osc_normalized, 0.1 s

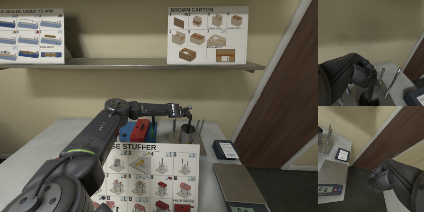R 493 -270 433, 0 0 -100, 100 0 0, 0, tips 12 32 104, 16 40 105, 5 37 57, -8 34 51, -18 34 46. L 727 210 251, 39 -57 -73, -83 -56 0, 9, tips 11 -27 104, 20 -48 105, 4 -48 104, -9 -36 47, -18 -35 43. Base. Head 35 32. Camera 129 51 709, 69 48 -53, 57 -82 0

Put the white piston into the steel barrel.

[0.000, 0.000, 0.000, 0.000, 0.000, 0.000, 1.00, 0.000, 0.000, 0.000, 0.000, 0.000, 0.000, 0.000, 0.000, 0.000, 0.000, 0.000, 0.000, 0.000, 0.000, 0.000, 0.002, 0.000, -0.007, 0.000, 0.000, 0.000, 1.00, 0.000, 0.000, 0.000, 0.000, 0.000, 0.000, 0.000, 0.000, 0.000, 0.000, 0.000, 0.000, 0.000, 0.000, 0.000, 0.000, 0.000, 0.000, 0.000, 0.000]
